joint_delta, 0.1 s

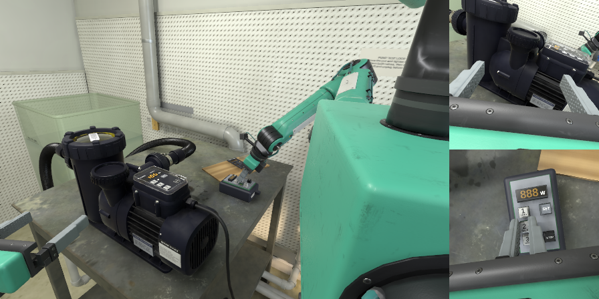R joints 38 114 -73 142 -136 41 70, 337 -485 88, 44 -10 -89, -23 -97 -1, 13. L joints 27 19 -13 107 -84 69 -41, 579 65 240, 14 -99 -7, -98 -15 10, 110. Torso joints 721. Base. Camera 197 288 534, 25 -89 -39, -96 -29 5

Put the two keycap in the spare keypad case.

R501490487495480500511496 B500500500
